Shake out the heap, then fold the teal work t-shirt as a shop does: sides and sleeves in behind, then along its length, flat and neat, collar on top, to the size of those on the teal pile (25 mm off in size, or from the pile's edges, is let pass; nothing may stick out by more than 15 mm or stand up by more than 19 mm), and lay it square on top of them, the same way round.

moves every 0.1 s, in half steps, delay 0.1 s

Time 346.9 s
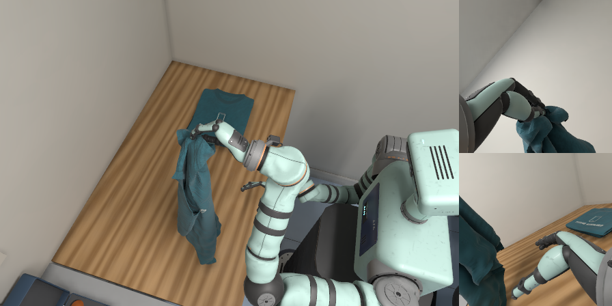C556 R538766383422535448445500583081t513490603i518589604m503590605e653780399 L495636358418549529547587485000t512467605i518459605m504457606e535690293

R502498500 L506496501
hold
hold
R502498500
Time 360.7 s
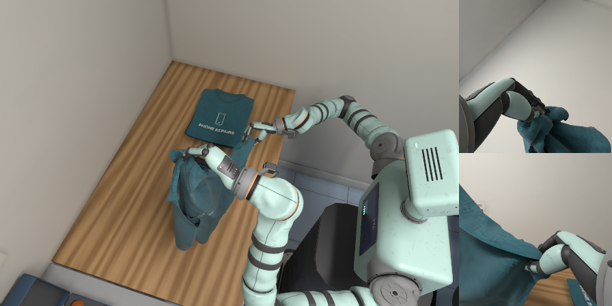C556 R532722420445566449417467546000t513529605i518541605m504542607e634725470 L492638344423552537547585478000t512467605i518459605m504457606e535695279

R501416547524494507500 L501506473498504498500
R499414543524496509500 L501508473497504496500
R499412543524496509500 L501508473499504496500
R499412543524496509500 L501508473500504498500
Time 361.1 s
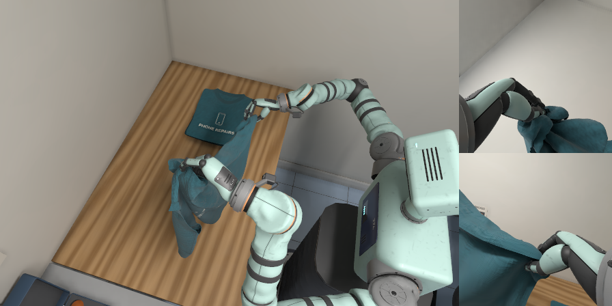C556 R531703431443571459418454535000t513529605i518541605m504542607e637708474 L491641339426554539548584475000t512467605i518459605m504457606e535697274

R499412543524494509500 L501508473498502498500
R501412543526494509500 L501506475497502496500
R500412541526496509500 L501506475497504496500
R496414529525500511500 L501506477497502496500
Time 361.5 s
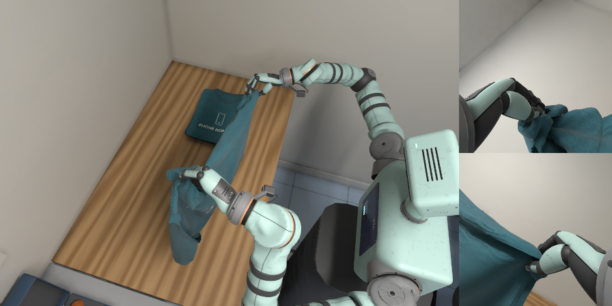C556 R531684441440574471420444521000t513529605i518541605m504542607e638697474 L491643334428557540550582473000t512467605i518459605m504457606e536699269

R491414514523504514500 L498504482497500495500
R489414508521506514500 L497502484497500495500
R489414506523506514500 L499502484497500496500
R489414508523504514500 L499502484497500496500
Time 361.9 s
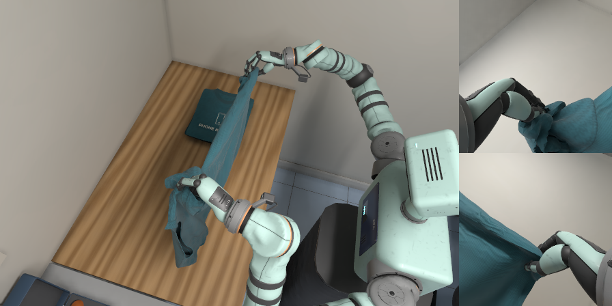C556 R528668444433572484426434514000t513529605i518541605m504542607e632693473 L490644331430560539552580471000t512467605i518459605m504457606e537699267

R491416508524504516500 L499500484497500495500
R491414508524506516500 L499500484497500495500
R491420506521506514500 L499500486497500496500
R496450503512502510500 L500500490
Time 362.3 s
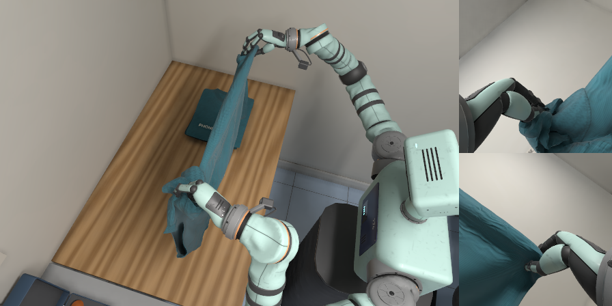C556 R525648447425566501434425503000t513529605i518541605m504542607e622686469 L489646328432563537555577469000t512467605i518459605m504457606e537698265

hold
hold
hold
R504496499
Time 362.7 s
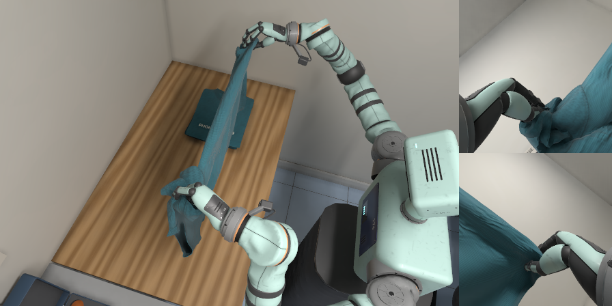C556 R524646447423564502436423502000t513529605i518541605m504542607e621686469 L489646327432563537555577469000t512467605i518459605m504457606e538698264

hold
hold
L503498495
hold
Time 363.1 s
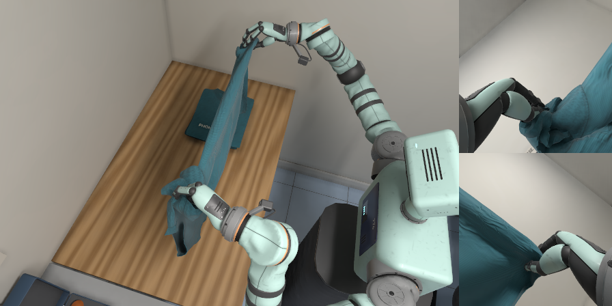C556 R524646447423564502436423502000t513529605i518541605m504542607e621686469 L489646327432563537555577469000t512467605i518459605m504457606e537698264

hold
hold
E497495
L502496498 E487477
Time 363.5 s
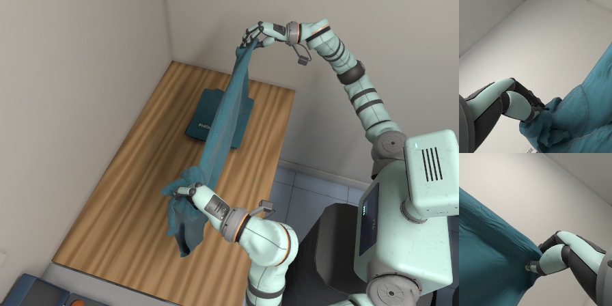C556 R524646447423564502436423502000t513529605i518541605m504542607e621686469 L489646327432563537555577469000t512467605i518459605m504457606e538698264

E474455
E468444
E474454
hold
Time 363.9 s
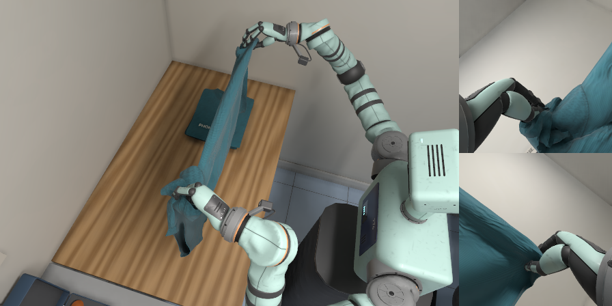C556 R524646447423564502436423502000t513529605i518541605m504542607e621686469 L489646327432563537555577469000t512467605i518459605m504457606e538698264

hold
hold
hold
hold
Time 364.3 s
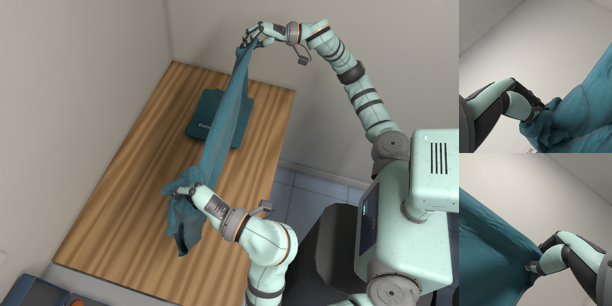C556 R524646447423564502436423502000t513529605i518541605m504542607e621686469 L489646327432563537555577469000t512467605i518459605m504457606e538698264

hold
hold
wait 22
R501510496 L501488491
R501522491 L501480485i497524486
